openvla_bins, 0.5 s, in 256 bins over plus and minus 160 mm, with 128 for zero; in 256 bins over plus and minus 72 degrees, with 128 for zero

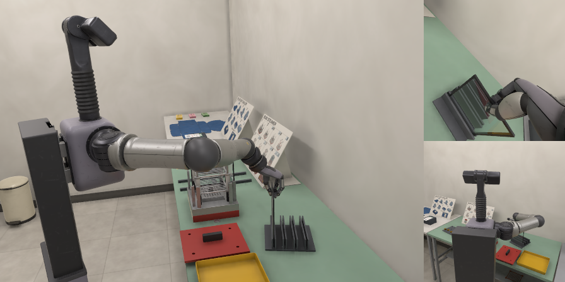R 213 180 1220, 6 95 30, 100 -7 4, 0, tips 13 33 104, 15 44 106, 4 43 104, -11 41 102. Base. Camera 1503, -6 -95 -29

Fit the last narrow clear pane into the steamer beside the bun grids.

125 86 115 128 128 128 0 128 132 125 127 123 125 128 126 127 129 123 126 128 128 128
